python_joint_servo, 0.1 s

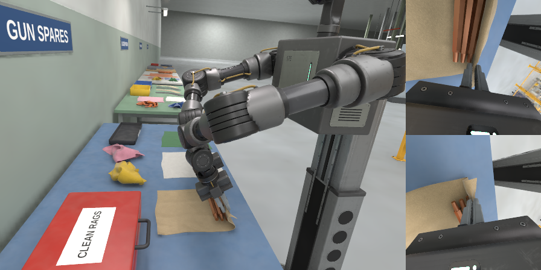R joints 75 5 -113 87 -68 15 84, 349 -55 858, -48 1 -88, -88 3 48, 2. L joints 75 9 -113 88 -71 14 76, 357 97 858, -49 2 -87, -87 4 49, 8. Torso joints 846. Base. Camera 587 791 1351, -18 -93 -32, -98 17 7
right.servo_j([1.306, 0.084, -1.978, 1.520, -1.180, 0.255, 1.471])
right.gripper.move(0.002)
left.servo_j([1.309, 0.158, -1.976, 1.537, -1.234, 0.251, 1.333])
left.gripper.move(0.008)
torso.move(0.846)
base.move(0.000, 0.000, 0.000)

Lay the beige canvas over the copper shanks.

right.servo_j([1.297, 0.040, -2.009, 1.358, -1.204, 0.392, 1.356])
right.gripper.move(0.000)
left.servo_j([1.301, 0.111, -2.007, 1.379, -1.258, 0.374, 1.220])
left.gripper.move(0.006)
